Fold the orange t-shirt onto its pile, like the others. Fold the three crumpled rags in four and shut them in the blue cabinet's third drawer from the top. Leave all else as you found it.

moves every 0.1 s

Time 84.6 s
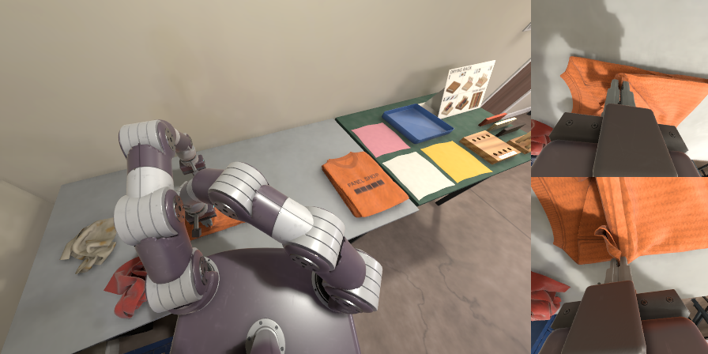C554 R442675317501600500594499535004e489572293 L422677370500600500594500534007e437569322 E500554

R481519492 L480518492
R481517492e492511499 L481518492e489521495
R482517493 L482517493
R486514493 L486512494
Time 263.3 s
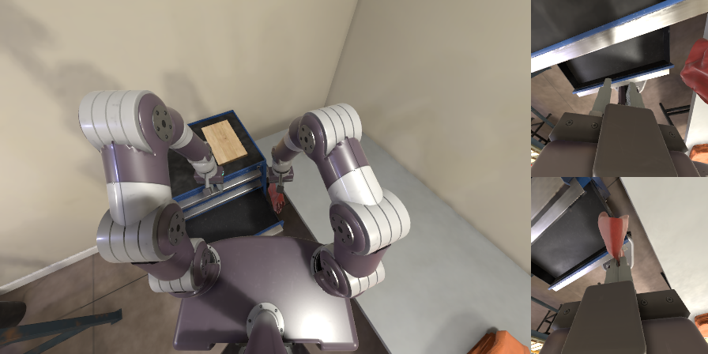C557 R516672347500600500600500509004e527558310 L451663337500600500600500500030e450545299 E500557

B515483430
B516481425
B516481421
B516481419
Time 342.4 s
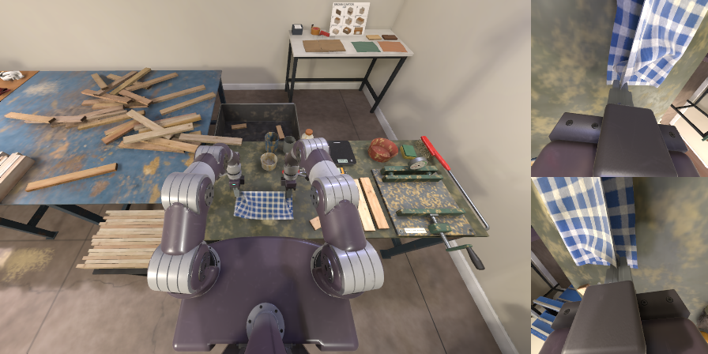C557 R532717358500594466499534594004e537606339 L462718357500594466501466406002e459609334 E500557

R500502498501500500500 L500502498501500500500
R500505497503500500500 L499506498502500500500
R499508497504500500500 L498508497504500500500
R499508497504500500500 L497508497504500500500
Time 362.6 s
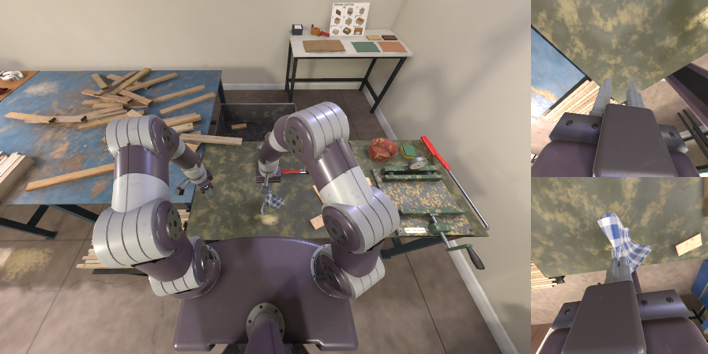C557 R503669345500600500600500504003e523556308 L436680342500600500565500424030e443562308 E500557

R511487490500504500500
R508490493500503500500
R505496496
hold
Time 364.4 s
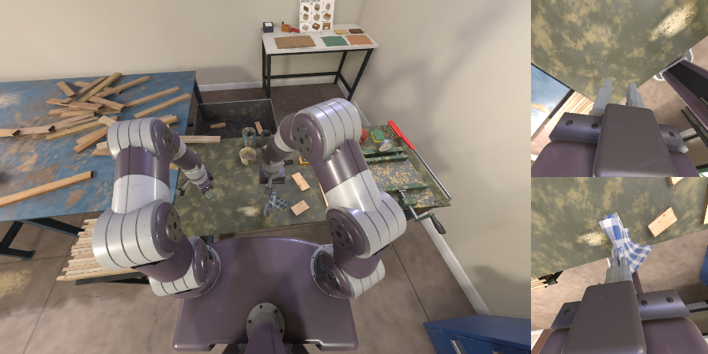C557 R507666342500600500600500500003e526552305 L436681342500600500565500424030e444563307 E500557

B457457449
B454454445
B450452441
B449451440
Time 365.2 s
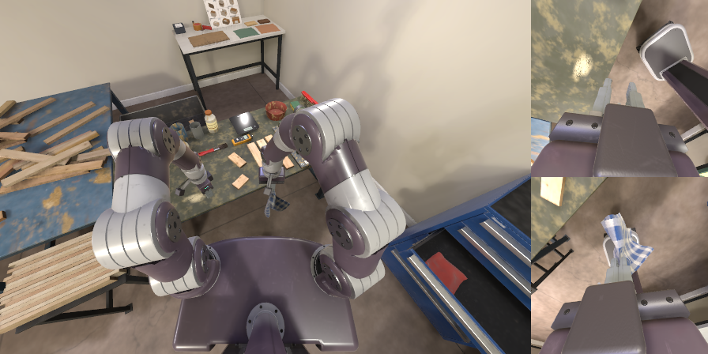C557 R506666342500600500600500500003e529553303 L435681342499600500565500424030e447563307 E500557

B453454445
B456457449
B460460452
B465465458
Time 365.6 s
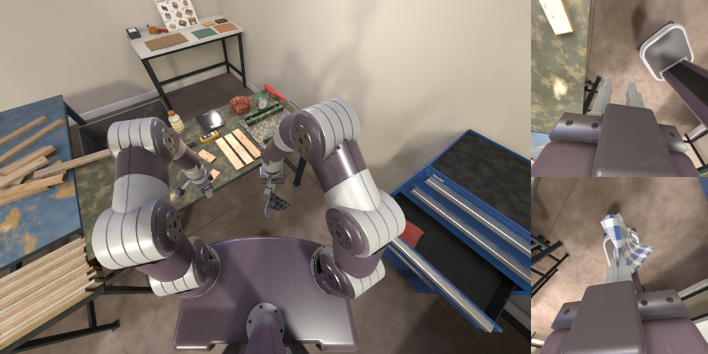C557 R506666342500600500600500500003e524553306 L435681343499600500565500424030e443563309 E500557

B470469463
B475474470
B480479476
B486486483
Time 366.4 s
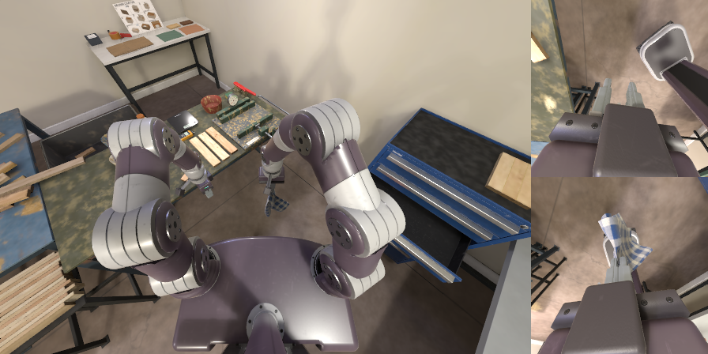C557 R507666343500600501600500500003e526553307 L436681343500600500565500424030e444563309 E500557

B513481481
B517474474
B520469468
B524463462
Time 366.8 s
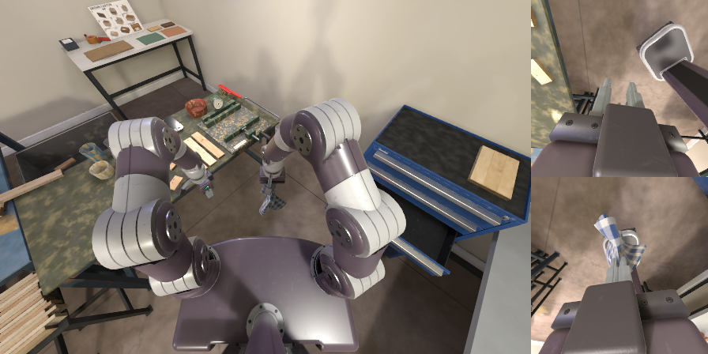C557 R507666343500600500600500500003e526553307 L436681343500600500565500424030e444563309 E500557

B527457457
B530452451
B532448447
B535444444
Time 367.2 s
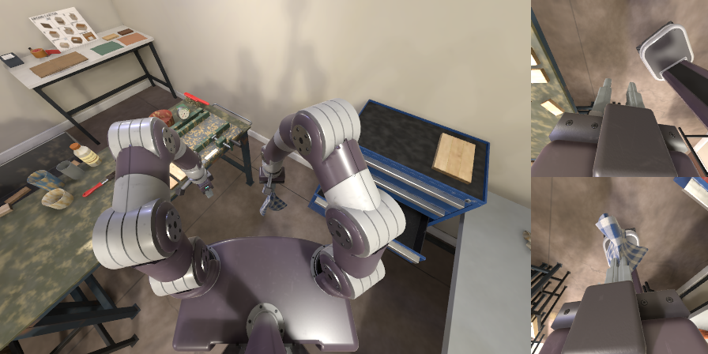C557 R507666342500600500600500500003e526553306 L436681342500600500565500424030e445563308 E500557

B537441441
B537439438
B537438437
B538437437
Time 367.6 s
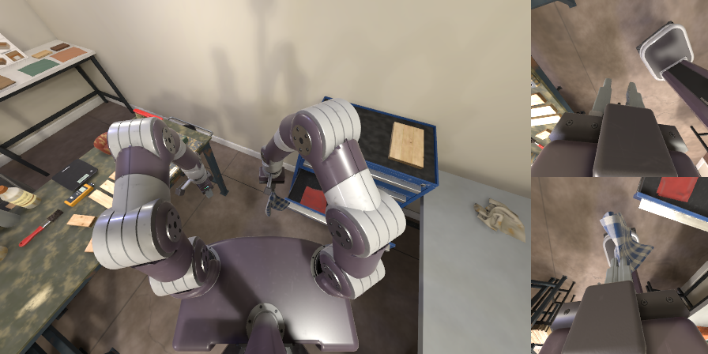C557 R507666342500600500600500500003e526553305 L436681342500600500565500424030e444563308 E500557

B538438438
B537440439
B537441439
B535444443
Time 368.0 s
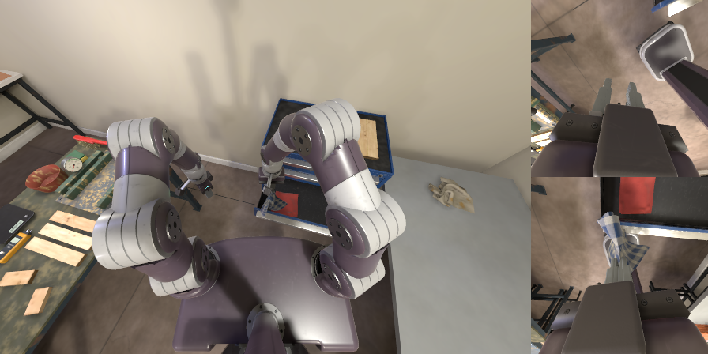C557 R506666342500600500600500500003e529553307 L436681342500600500565500424030e448563311 E500557

B534446446
B531450450
B528456455
B524461460
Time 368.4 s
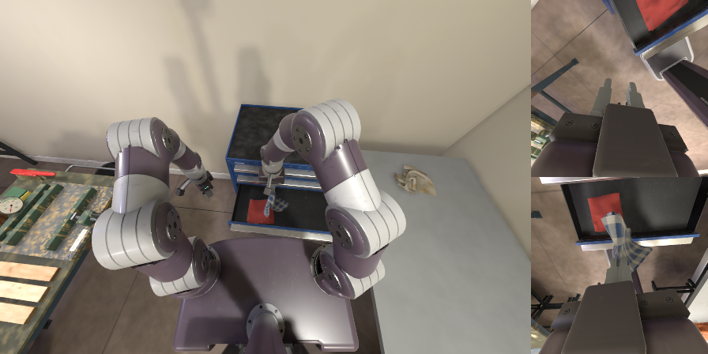C557 R506666342500600500600500500003e524553305 L435681342499600500565500424030e443563307 E500557

B521467466
B518473472
B514480479
B509486485
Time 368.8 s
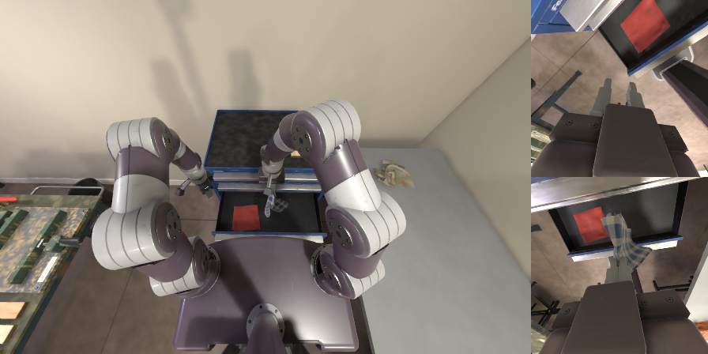C557 R506666342500600500600500500003e524553305 L435681342499600500565500424030e443563308 E500557

B505493493
hold
hold
hold
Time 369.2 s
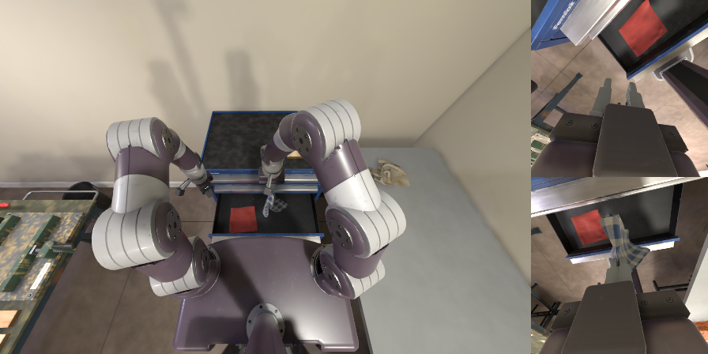C557 R506666342500600500600500500003e525553306 L436681342499600500565500424030e443563308 E500557

hold
hold
hold
hold
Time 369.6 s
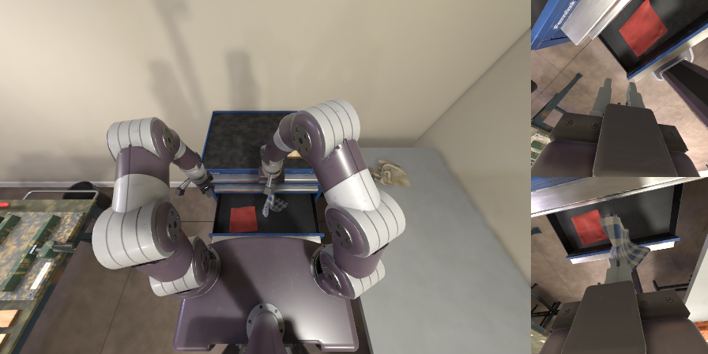C557 R506666342500600500600500500003e525553306 L436681342500600500565500424030e443563308 E500557

hold
hold
hold
hold
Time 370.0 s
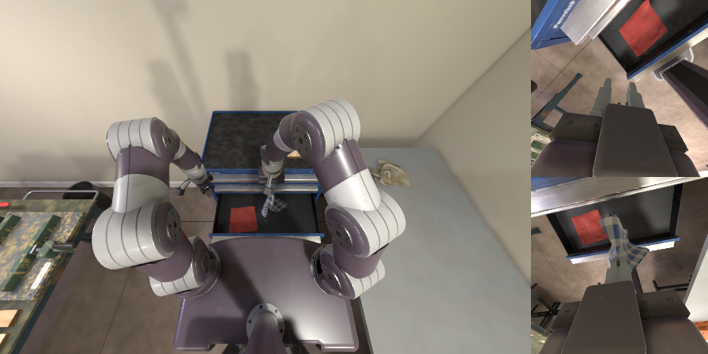C557 R506666342500600500600500500003e525553306 L436681342500600500565500424030e444563308 E500557

hold
hold
hold
hold
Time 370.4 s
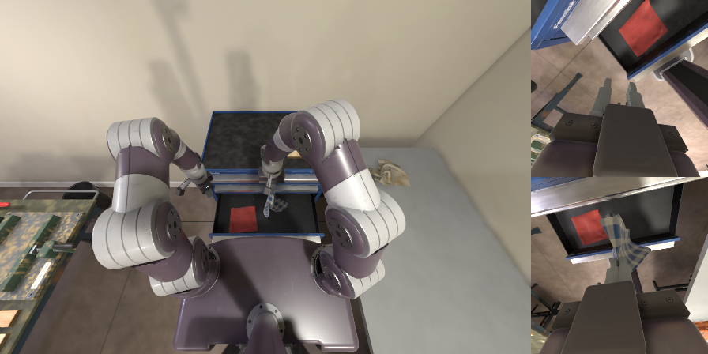C557 R506666342500600500600500500003e525553306 L436681342500600500565500424030e444563308 E500557

hold
hold
hold
hold
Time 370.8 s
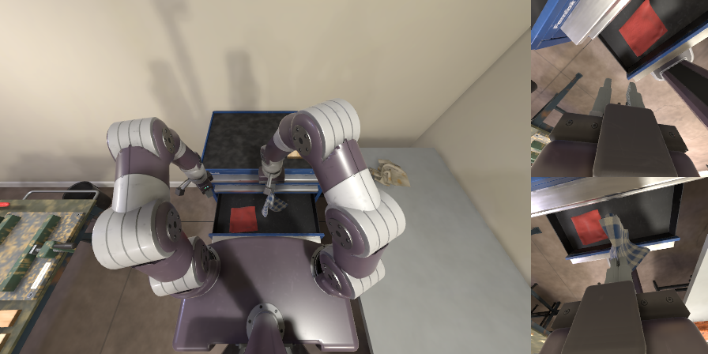C557 R506666342500600500600500500003e525553306 L436681342500600500565500424030e444563308 E500557

hold
hold
hold
hold
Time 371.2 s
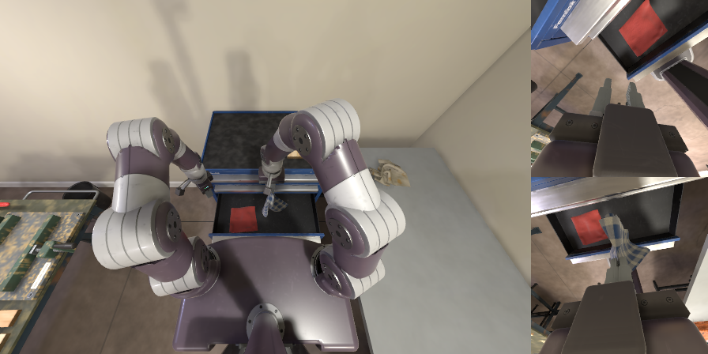C557 R506666342500600500600500500003e525553306 L436681342500600500565500424030e444563308 E500557

hold
hold
hold
hold
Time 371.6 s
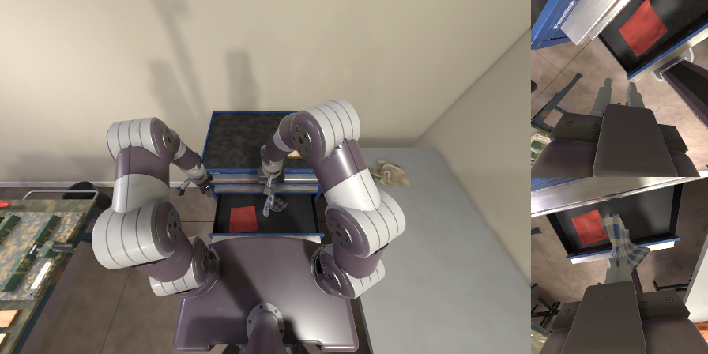C557 R506666342500600500600500500003e525553306 L436681342500600500565500424030e444563308 E500557

hold
hold
hold
hold
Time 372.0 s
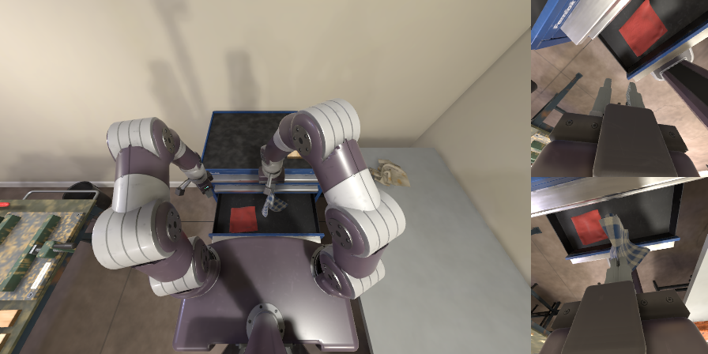C557 R506666342500600500600500500003e525553306 L436681342500600500565500424030e444563308 E500557

hold
hold
hold
hold
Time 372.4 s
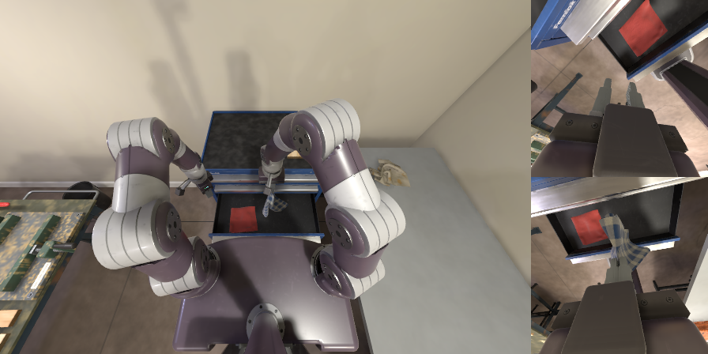C557 R506666342500600500600500500003e525553306 L436681342500600500565500424030e444563308 E500557

hold
hold
hold
hold
R501500499
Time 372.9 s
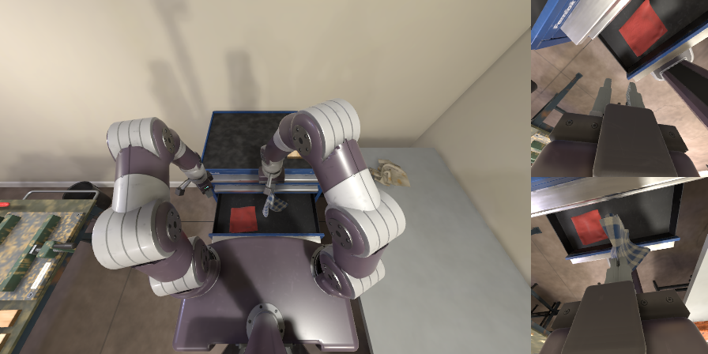C557 R506666342500600500600500500003e525553306 L436681342500600500565500424030e444563308 E500557

R501503499e500504500 L501503499e500504500
R501509499e500511500 L501510499e500511500
R501516499e500518500 L501516499e500518500
R500522499e499522501 L500522499e500522501
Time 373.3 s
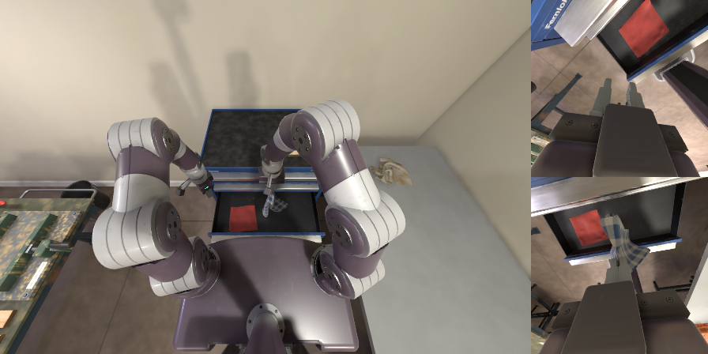C557 R506667342500600500600500500003e525552306 L436681342500600500565500424030e444562309 E500557

R500527499e498525503 L500526499e499526503
R500526499e499525503 L500525499e499525503
R501522499e500523501 L501522499e500523501
R501519499e501521500 L501520499e500522500
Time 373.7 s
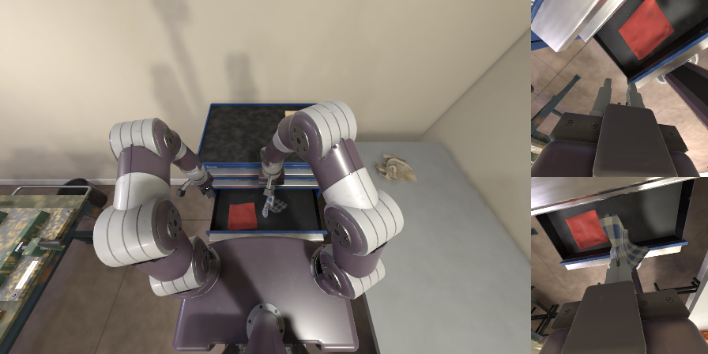C557 R506668342500600500600500500003e525553307 L436683342500600500565500424030e443563309 E500557

R501519499e501521500 L501519499e500521500
R501519499e500521500 L501519499e500521500
R501521499e500522500 L501521499e500522501
R501521500e500522500 L500521500e500522500
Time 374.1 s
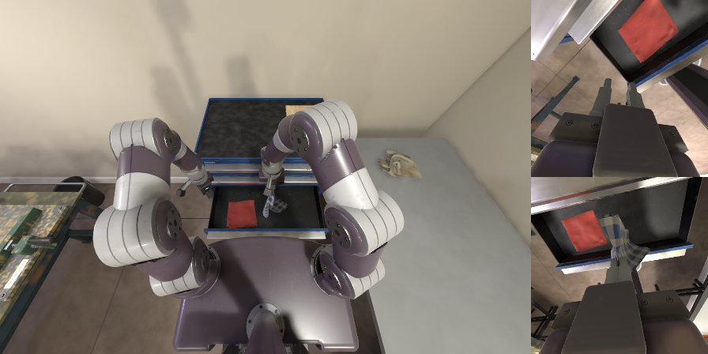C557 R506668342500600500600500500003e525554307 L436683342500600500565500424030e443564309 E500557

R500521500e500522500 L500521499e500522500
R500519499e500521500 L501519499e500521499
R501518498e501520499 L501518499e500520499
R501514499e502518497 L501514499e501517497
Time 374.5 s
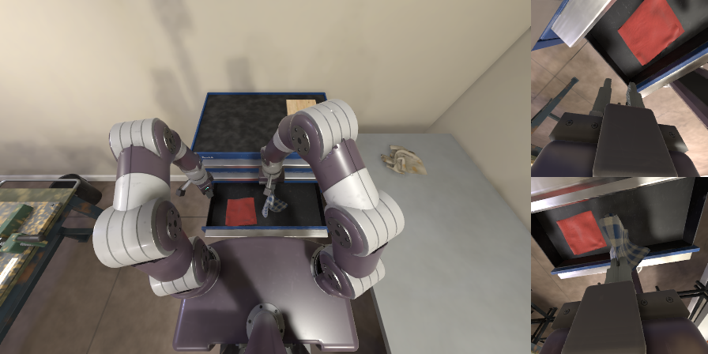C557 R506667342500600500600500500003e525552307 L436682342500600500565500424030e443563309 E500557

R501507499 L500507499
hold
hold
hold
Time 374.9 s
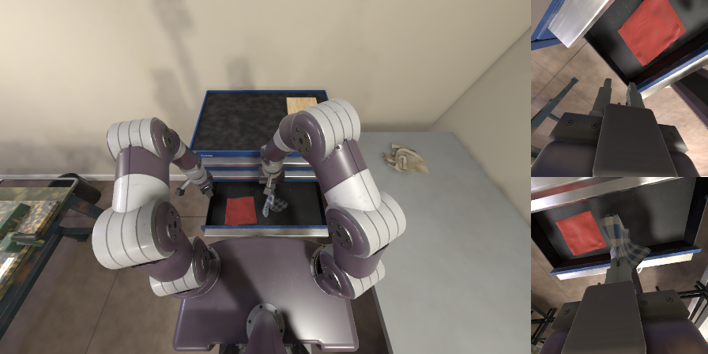C557 R506666342500600500600500500003e525553306 L436681342500600500565500424030e443563308 E500557

hold
hold
hold
hold
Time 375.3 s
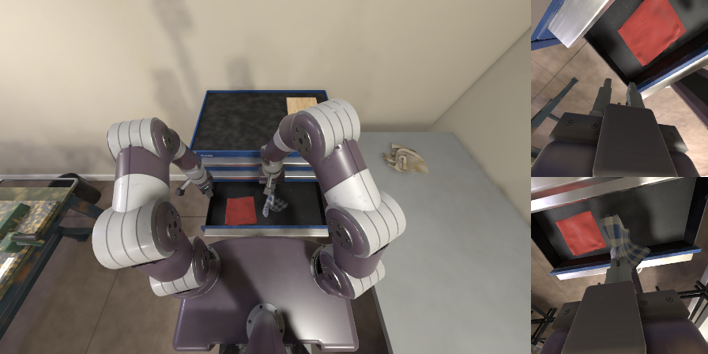C557 R506666342500600500600500500003e525553306 L436681342500600500565500424030e443563308 E500557

hold
hold
hold
hold
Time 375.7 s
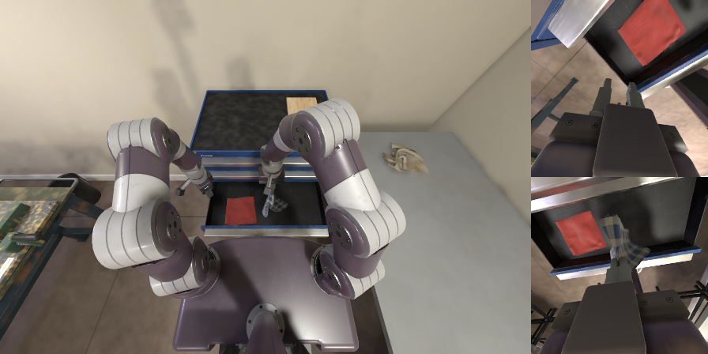C557 R506666342500600500600500500003e525553306 L436681342500600500565500424030e443563308 E500557

R507500499 L497497497
R515501499 L492495495
R523503498 L487493493
R528505498 L484491492
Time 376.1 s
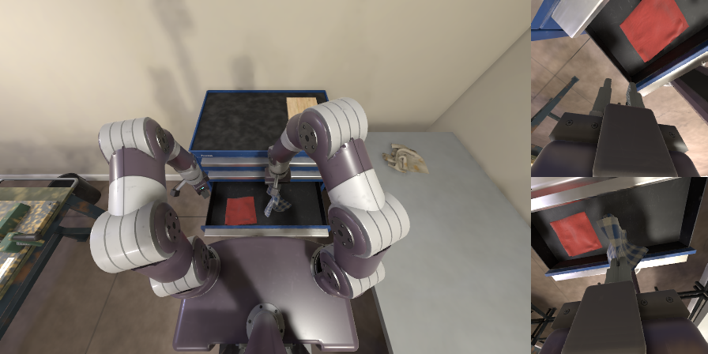C557 R513668342500600500600500500003e528552307 L431679340500600500565500424030e442562307 E500557

R530507499 L483490492
R530509499 L483491492
R529512499 L484492492
R527513498 L486492493500501500500
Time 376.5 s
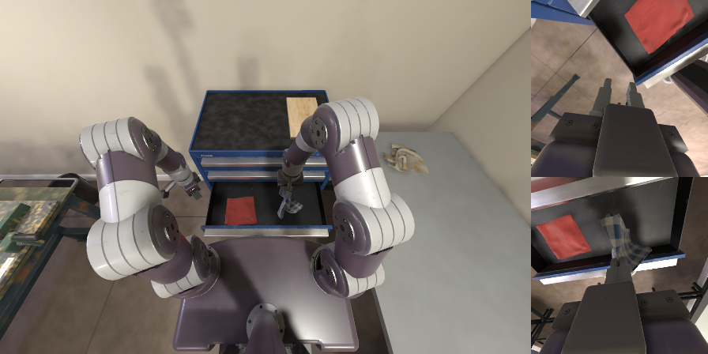C557 R526672342500600500600500500003e534554309 L424676338500600500565500424030e438559303 E500557

R525514498 L489493494
R524515499 L491495495
R521516499 L494497496
R519517500500500500500 L497498497
